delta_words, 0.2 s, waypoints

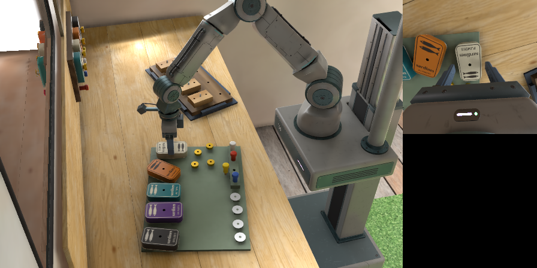R -112 1121 1227, 1 100 1, -2 -1 100, 72. Base. Camera 1174, -1 66 75, 100 1 0

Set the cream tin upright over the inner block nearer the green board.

R down 24 tipaway 0 B500500500
